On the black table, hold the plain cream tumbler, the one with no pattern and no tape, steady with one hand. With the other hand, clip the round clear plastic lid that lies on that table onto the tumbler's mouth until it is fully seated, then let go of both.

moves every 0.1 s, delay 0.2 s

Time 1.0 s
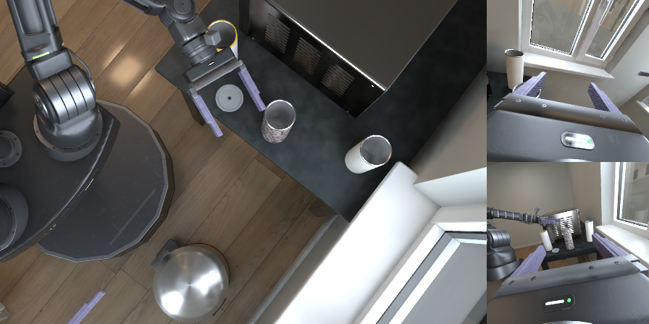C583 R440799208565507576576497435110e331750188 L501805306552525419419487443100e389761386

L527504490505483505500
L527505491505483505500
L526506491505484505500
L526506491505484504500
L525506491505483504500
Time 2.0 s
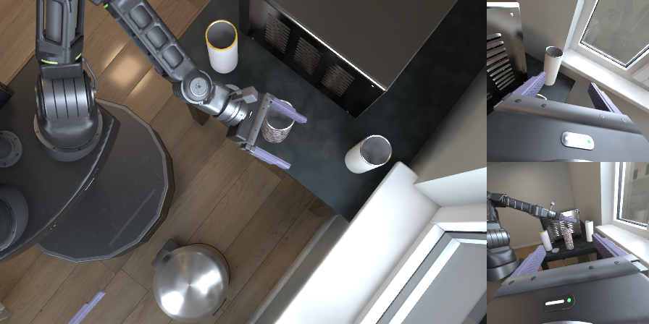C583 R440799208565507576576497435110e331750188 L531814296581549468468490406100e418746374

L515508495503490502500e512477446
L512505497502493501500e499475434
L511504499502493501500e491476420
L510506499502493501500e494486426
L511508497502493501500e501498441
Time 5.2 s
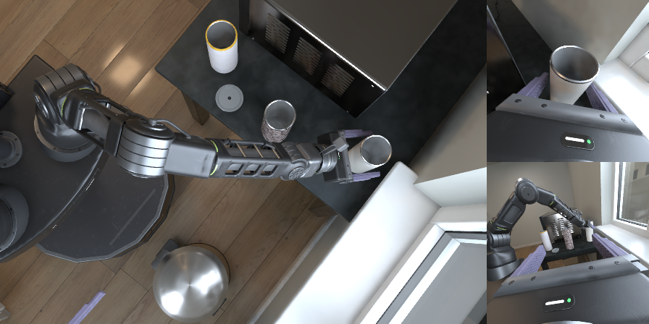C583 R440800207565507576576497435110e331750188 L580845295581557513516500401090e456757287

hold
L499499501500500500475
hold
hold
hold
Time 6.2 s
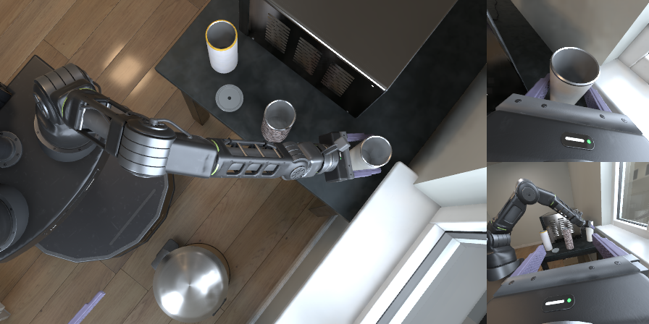C583 R440800207565507576576497435110e331750188 L580845295581557513516500401072e456757287

L463490489500502500500
L455493485500503500500
L458496487500503500500
L464498490499503500500e485484510
L472502493e490490507
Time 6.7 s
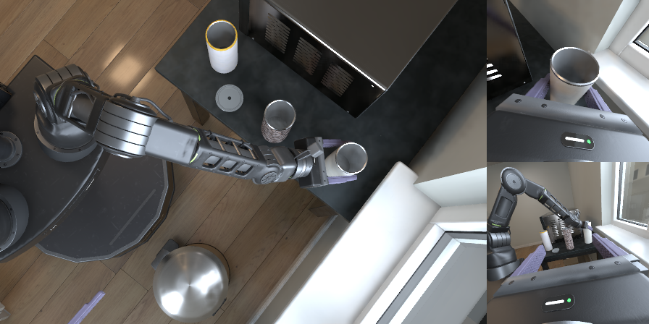C583 R440800207565507576576497435110e331750188 L563842290582557510511501401072e448746294

L480506496500502500500e497495506
L489508499e502500502
L496506501e504503499
L499504501
hold
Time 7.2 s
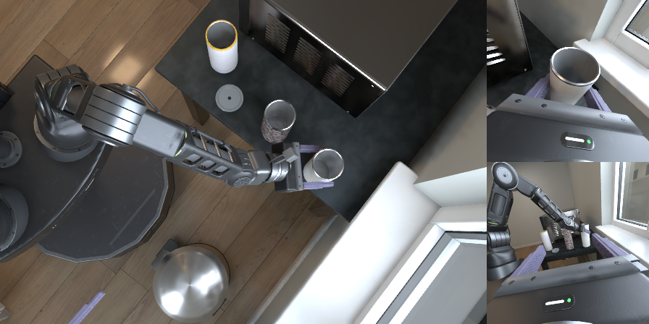C583 R440800207565507576576497435110e331750188 L552845287582557507508500400072e444741299

hold
R500499501500500500490 L499501501500500500528
hold
hold
hold
hold
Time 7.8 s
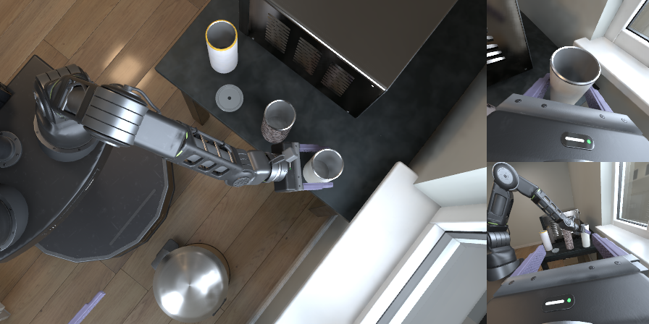C583 R440800207565507576576497435109e331750188 L552846287582557507508500400081e445741298

hold
hold
hold
R505502504 L494498499500498500500
R516507509499501501500 L484496497500495500500
R527511513499503502500 L473493496500492500500
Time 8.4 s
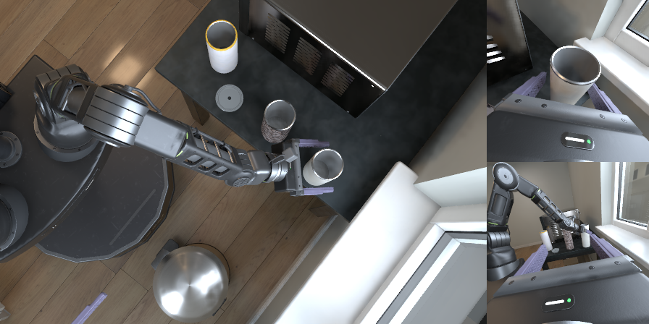C583 R440800208565507576576497435100e331750188 L552846287582557507508500400100e445741298

R537515518498503502500 L464491494500488500500
R542517521498504502500 L458492494499487500500
R543518521498504503500 L456497494498487500500
R543518521498504503500 L456501498497487500500e482496492
R543518522498504503500 L458505502497486501500
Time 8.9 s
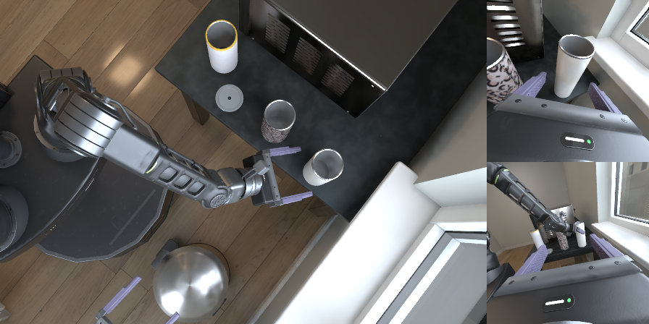C583 R458807216568511573573499432100e340755182 L534842284579557521526499404100e435737294

R542517523498505503500 L461508510498485502500
R542517524497505502500 L464510517498484502500
R542517525497504502500 L467509522497484502500
R541516527498504503500 L469508527497484503500
R540515529498505503500 L471508530498485503500
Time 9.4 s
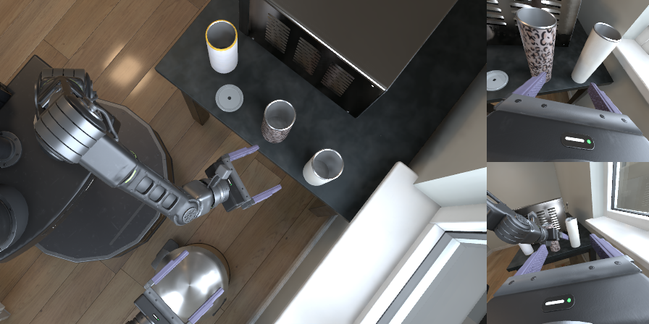C583 R482818229571517568569499428100e357765178 L513846288570560538551495414100e428735292

R538515530498505502500 L472508533498485503500
R537515531498504502500 L474507535498485503500
R536514533498504502500 L476507536498485503500
R535513534498505502500 L477507535499485503500
R534513535498505503500 L478508535499485503500
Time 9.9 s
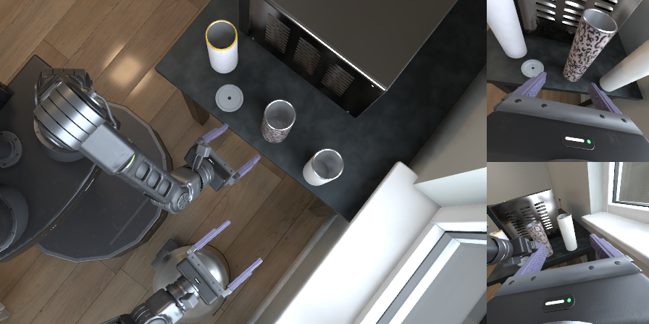C583 R503827245575522563564500423100e376775180 L498850305554566553573494432100e428733297

R532514536498505503500 L481509534499485504500
R531515537498505502500 L484512533499484504500e508504500
R528514532498505502500 L489512527499486503500e509506495
R522511525498505502500 L494511519500489503500
R513507516 L497508511500493502500
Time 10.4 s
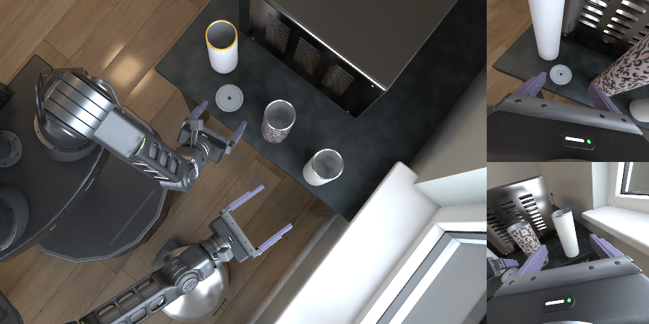C583 R521835265578528556558501419100e394790188 L488856323533570564590498456100e431733301

R505503506 L498504505
L499500501500499500500
hold
R499499500
hold
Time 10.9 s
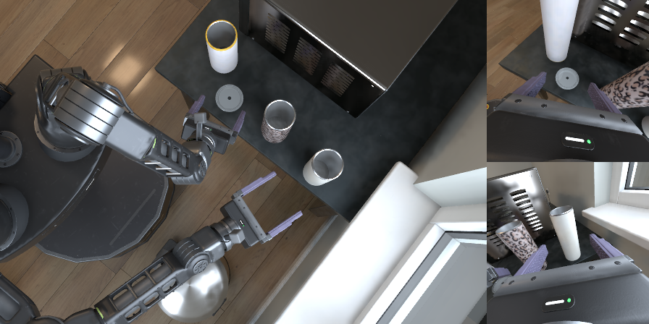C583 R526838271580530553555500417100e400800193 L487859327525571566593500464100e435735299

hold
R498498500
hold
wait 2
R506506508499501501490 L501503504500500500488
R514513515499503502500 L503508509
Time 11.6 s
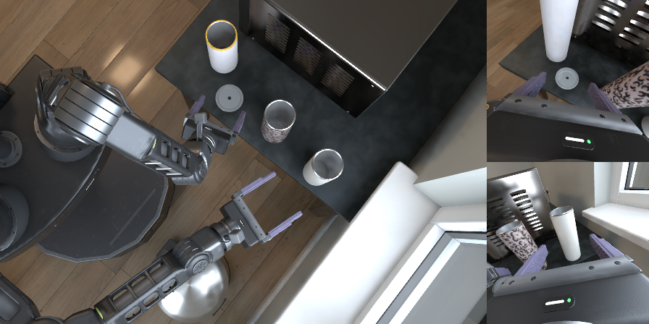C583 R526838271580530553555500417100e400800193 L487859327525571566593500464100e435735299

R523519521499504502500 L505512513
R529521523499504502500 L505514514499500499500
R531521523498503502500 L505515514
R530520521499502501500 L504515513
R527517517500502501500 L504513511
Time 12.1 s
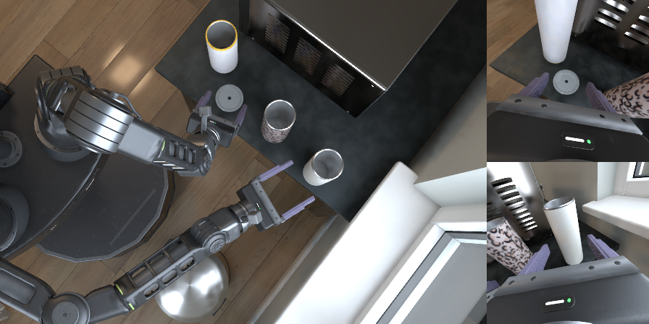C583 R537847281581534548551501414090e409806205 L490865333526571566593500464088e438738295

R525512514e518483562 L503511509
R521503509499501499500e511495552 L501508507
R513501507e505505535 L501506505
R506500503e502505519
R501498501e500501508
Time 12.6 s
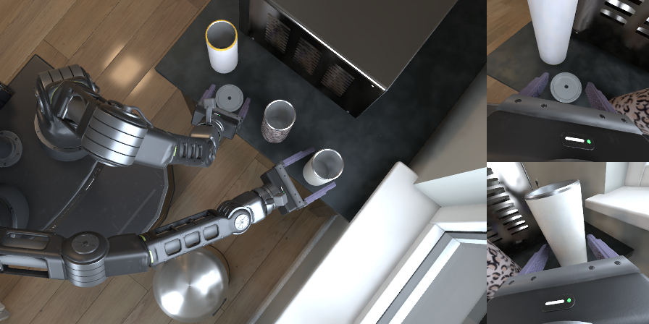C583 R551854289581535547550500413090e419800234 L492872338526571566593500464088e444744290

Re500500502
hold
L499499500
R498499500
R498499500500500499475 L499499500500500500482
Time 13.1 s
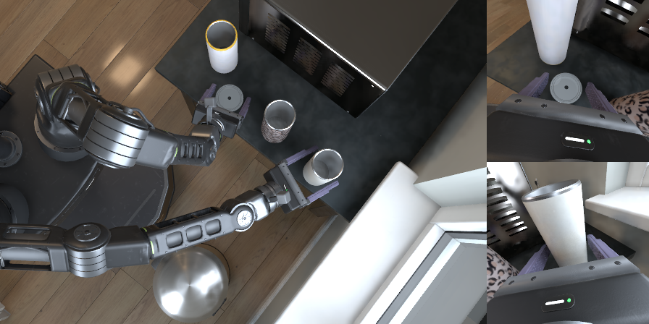C583 R552854290582535546549500413090e419801239 L492872339526571566593500464088e444745289

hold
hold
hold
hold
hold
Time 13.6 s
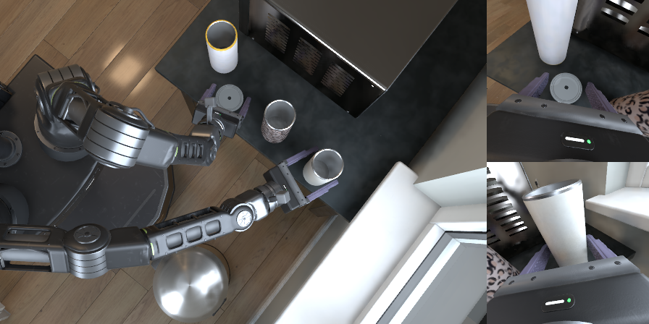C583 R552854290582534546549500413081e419801238 L492872339526571566593500464083e444745289

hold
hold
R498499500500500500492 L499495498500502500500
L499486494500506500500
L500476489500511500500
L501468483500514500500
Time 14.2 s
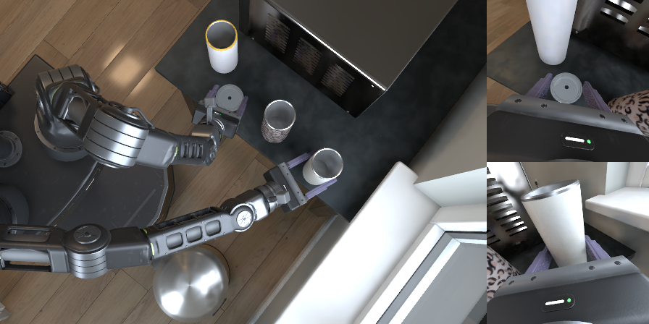C583 R552854290582534546549500413071e419801238 L492872338526571565593500463072e444744290

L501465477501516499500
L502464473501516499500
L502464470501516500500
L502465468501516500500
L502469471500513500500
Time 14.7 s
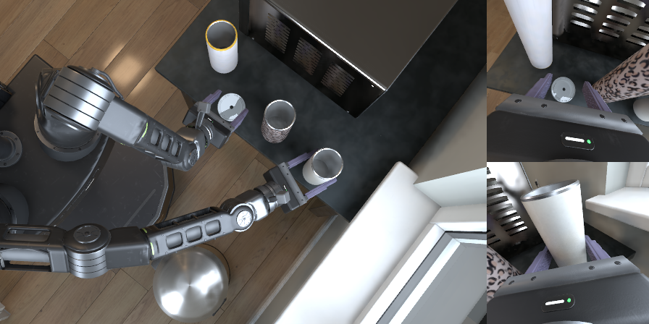C583 R552854290582534546549500413071e419802238 L493855328543571556580499440071e430731306

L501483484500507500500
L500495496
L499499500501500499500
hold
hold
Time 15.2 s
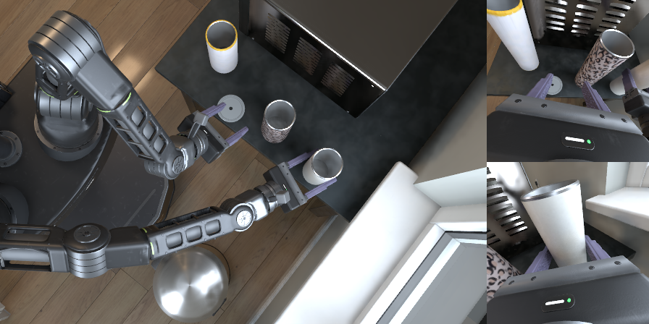C583 R552854290582534546549500413071e419802238 L494844317552571547567500426070e426728324

L495505501500497500532
L491511502500493500500
L488515503500489500500
L487518504500487500500
L487520505500487500500
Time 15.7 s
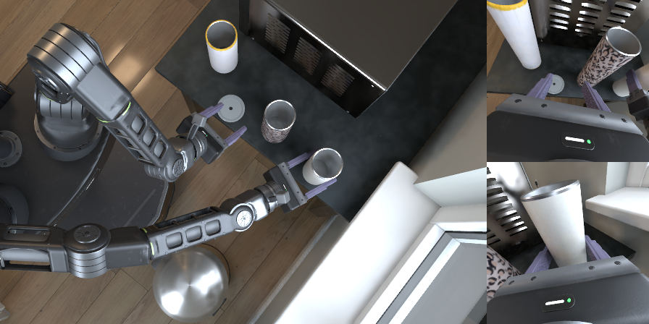C583 R552854290582534546549500413071e419802238 L493846317550571550571500430070e426728317

L488520505500487500500
L492516505500489500500
L495512505499492500500
L497506503499496500500
hold
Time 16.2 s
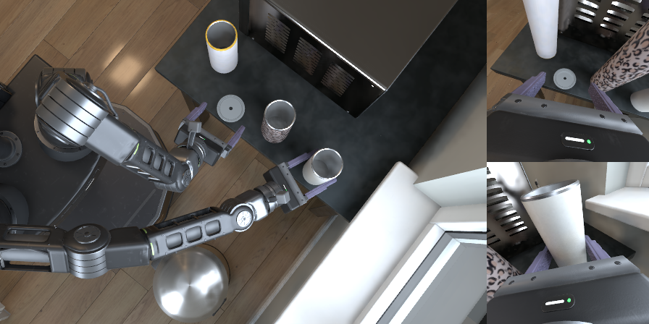C583 R552854290582534546549500413071e419802238 L487857320537570561586500448102e429733297

hold
hold
hold
L503505505500499501486
L507511511
L509516515
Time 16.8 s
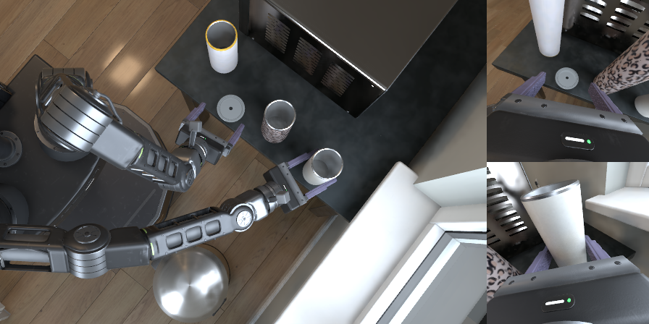C583 R552854290582534546549500413071e419802238 L487859321535571562587500451102e430734296

L509519516
L508519515
L506517513
L505513510
L503508506
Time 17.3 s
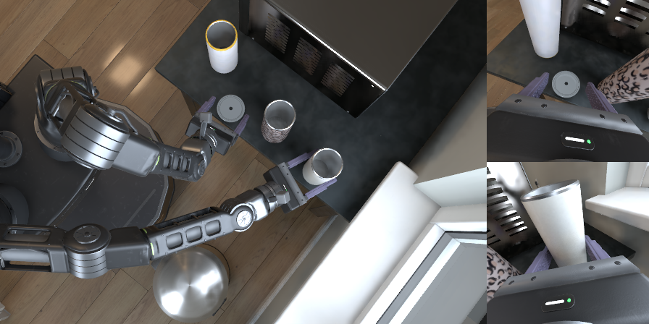C583 R552854290582534546549500413071e419801238 L492868328533571562588501452088e437741288

L500503503
hold
hold
hold
hold
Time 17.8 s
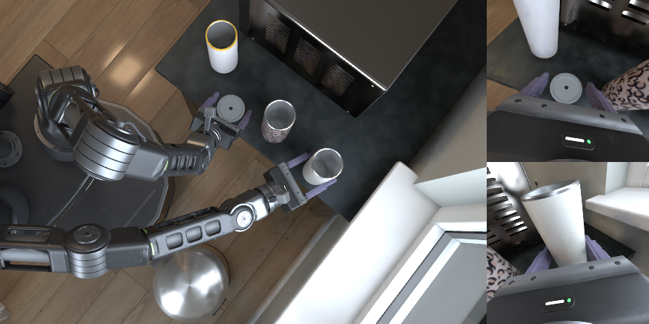C583 R552854290582534546549500413071e419802238 L493872332533571562588500452088e440745284

hold
L499499499
hold
hold
hold
L499499500500500500482
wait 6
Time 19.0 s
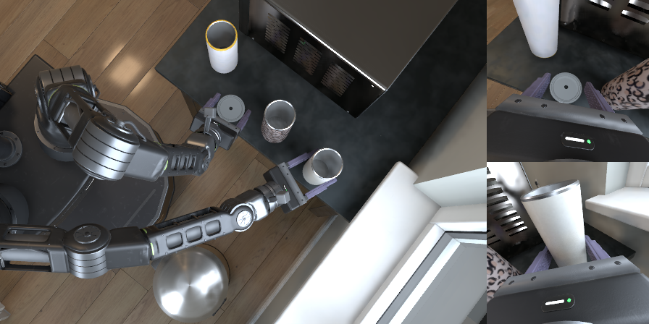C583 R552854290582534546549500413071e419802238 L494872331533571562588501452076e440745284

hold
L499494500
L499486500
L499477500
L499470500
L499468500
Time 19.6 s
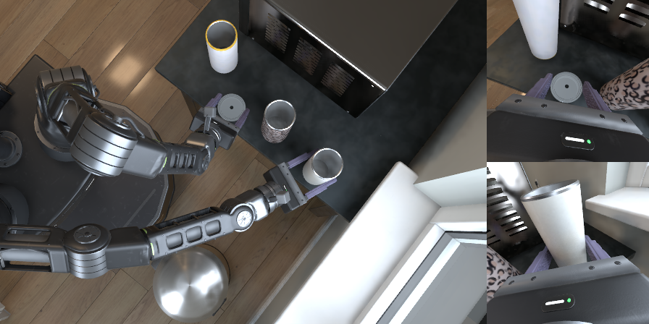C583 R552854290582534546549500413071e419801238 L494870331533571562588501452072e439743287

L499471500
L499479500
L499490500
Le498501495
hold
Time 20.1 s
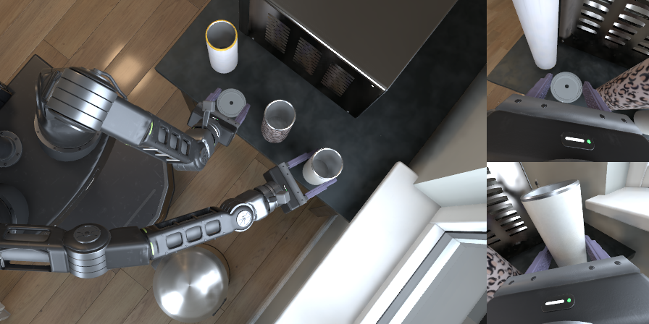C583 R552854290582534546549500413071e419802238 L494855331533571561588501452072e432732304

hold
hold
L498490495500504500500
L498480488500509500500
L497474479500513499500
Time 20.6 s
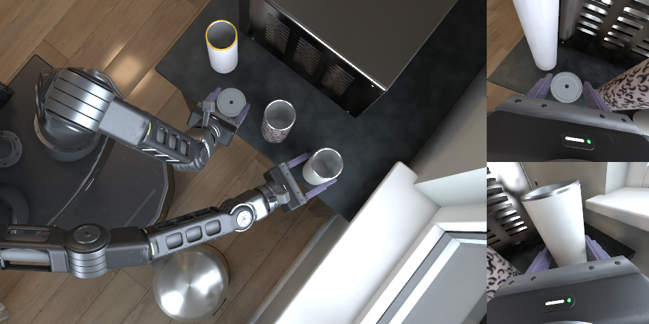C583 R552854290582534546549500413071e419802238 L494855331533571562588501452072e432732303

L498471472501515499500
L499471468501516500500
L501473466500516500500
L503475466500516499500
L505475468501516499500
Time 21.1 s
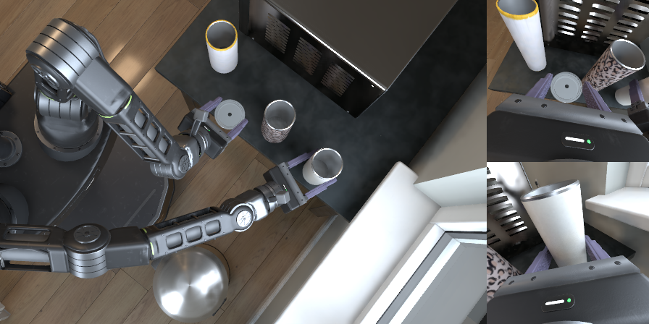C583 R552854290582534546549500413071e419802238 L493842319547571552574501432072e425728324

L508476470501517500500
L510477473500517500500
L513478476500517499500
L515480479500517499500
L519482482500517499500
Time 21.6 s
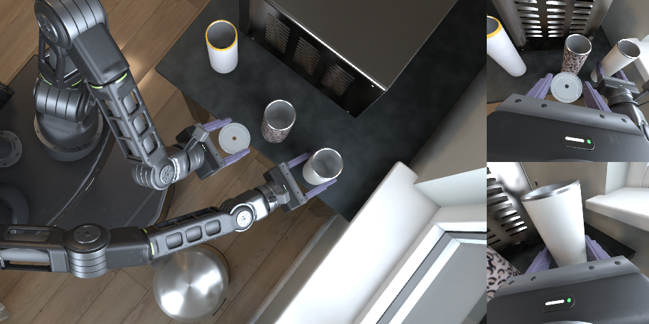C583 R552854290582534546549500413071e419802238 L497829302561571535549501413072e427731341

L522483485500517499500
L524484488500517500500e506514526
L527486490499517500500e506514524
L531488491499517499500e504512519
L533490494500516499500e503509513
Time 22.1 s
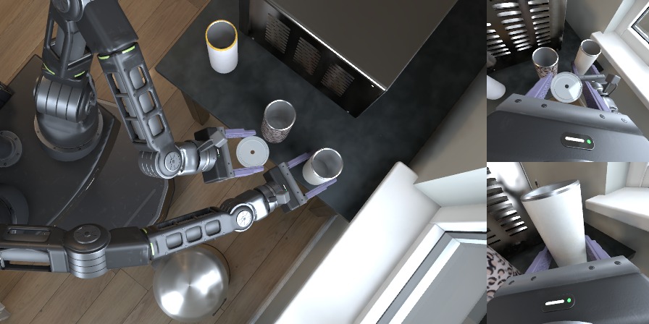C583 R552854290582534546549500413071e419802238 L509819293569571514519501402072e430737354

L529492495500513499500e503506508
L522494497500510499500
L511496498500506499500
hold
hold
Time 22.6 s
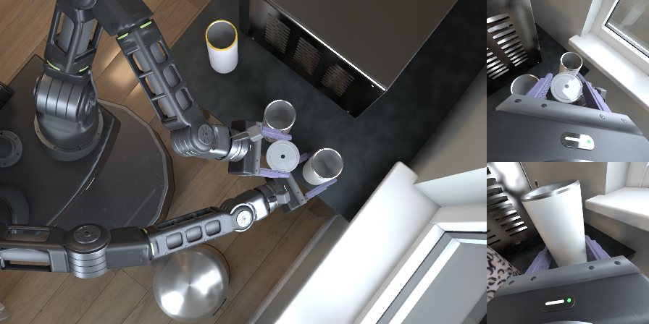C583 R552854290582534546549500413071e419801238 L525815290571571495492500400072e432741360

hold
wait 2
L498500500
hold
L498499500
hold
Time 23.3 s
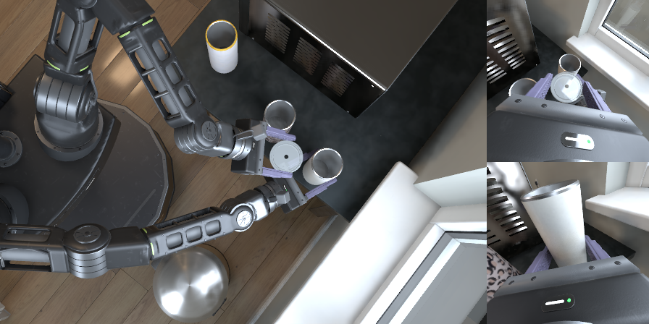C583 R552854290582534546549500413071e419802238 L526815290571570493490500400072e432741361

hold
L512500498500500503500
L526501496500500506500e507486470
L531498495500500505500e516495476
L530498496500500504500e528512494
L528502497500500505500
L526506497500500504500
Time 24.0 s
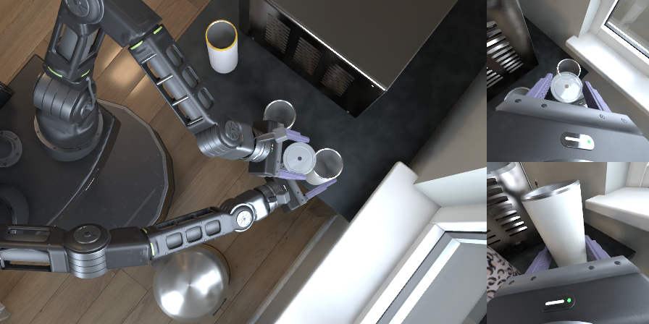C583 R552854289582534546549500413071e419801238 L536815288566575493491500400072e436738352

L524507497501500503500
L517508498
L509508498
L503505499
L500503500
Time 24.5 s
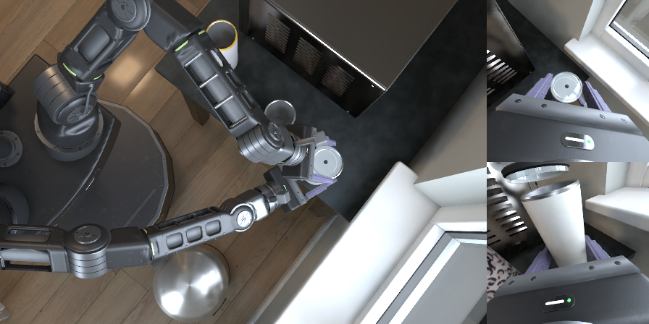C583 R552854290582534546549500413071e419801238 L550819287560579494491500400072e452750353

L500502500
L500500500500500498500
L499500500499500495500
L497502501499500491500
L496504500499500492500
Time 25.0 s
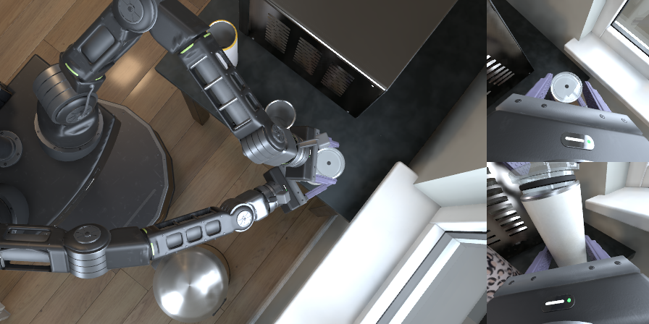C583 R552854290582534546549500413071e419801238 L551821287562578494491500400072e454752353

L497504499499500495500
L498502500
L498500500
hold
hold
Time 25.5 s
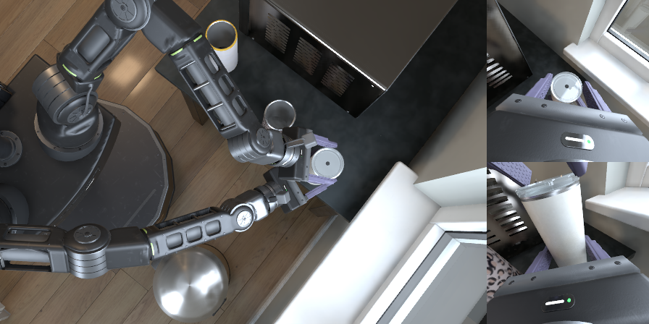C583 R552854290582534546549500413071e419801238 L551823287570571493491499400072e451749353

L498500500500500500509
hold
hold
hold
hold
hold
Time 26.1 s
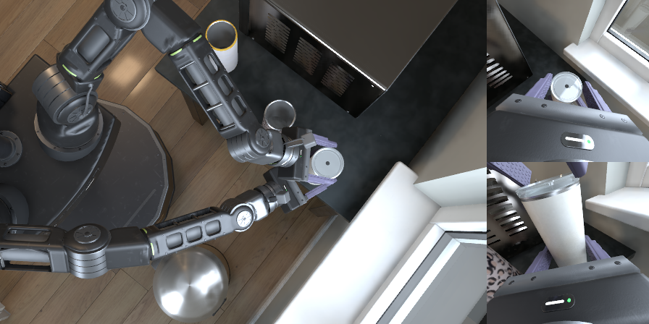C583 R552854290582534546549500413071e419801238 L550824287570571493491500400077e451749353

L499496500
L498491500
L497489500
hold
hold
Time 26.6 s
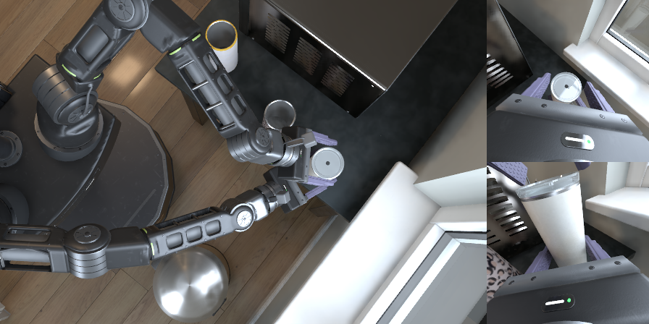C583 R552854290582534546549500413071e419801238 L550822287570571493491500400081e450749353

hold
hold
hold
L499498500
hold
L499498500
hold
hold
L499499500500500500475
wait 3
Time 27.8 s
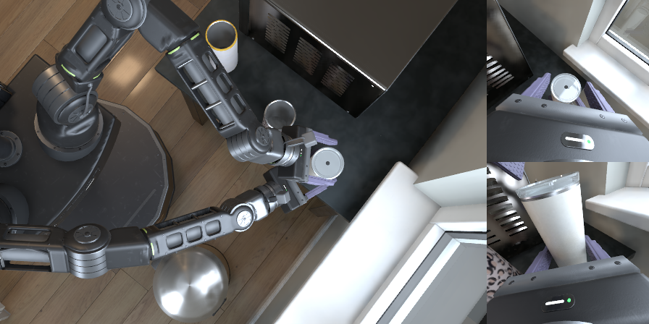C583 R552854290582534546549500413071e419801238 L550821287570571493491500400081e450748353

hold
hold
hold
L498503500
L498508500e502502499
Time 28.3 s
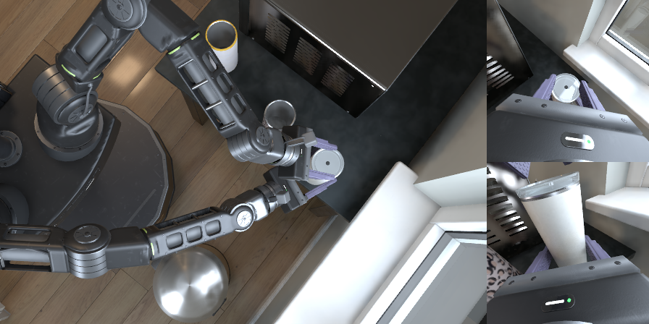C583 R552854290582534546549500413071e419801238 L550821287570571493491500400056e450748353

L499508499
L498507500
L498511500
L499515500
L499515500
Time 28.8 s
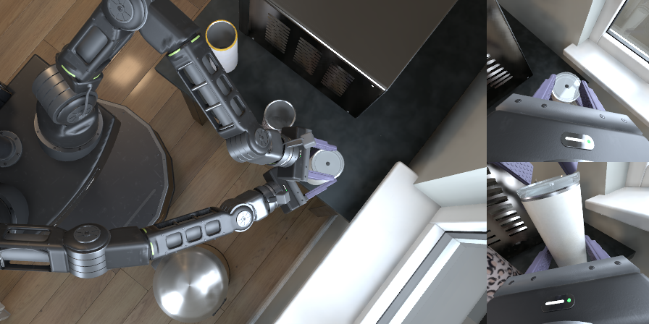C583 R552854289582534546549500413071e419802238 L550823287571571493491500400056e450748353

R499499501
hold
hold
R499499501500500500529 L498501502500500503534
L498488500
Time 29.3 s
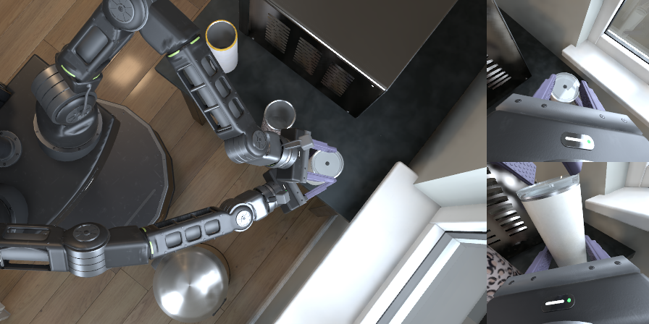C583 R552854289582534546549500413071e419802239 L550823286572569493490500401056e451749353

L499483499
R496499498 L494486499
R488497493 L488483501
R478495488 L483476501e478479494
R470489485500500500500e482520435 L479475502
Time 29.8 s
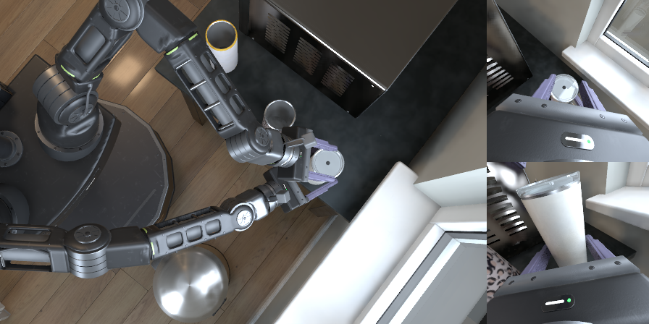C583 R552855290582535546549500413086e419801237 L550818286570571493490500401062e448747353

R466483482e477524439 L477478502e470479491
R463480480e474517447 L475483503e479491504
R460479480500499499500e472507453 L472484503e488504520
R462480481 L472484504
R469484485 L477486503
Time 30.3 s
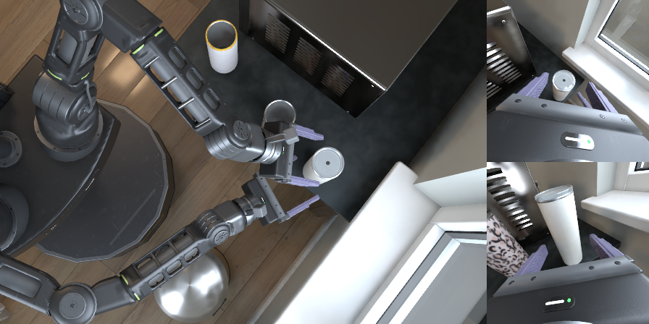C583 R537849280582535545548500413100e409810207 L539807287570571493490500401090e434737350

R479490491 L484490502
R490496497
hold
L499499500
hold
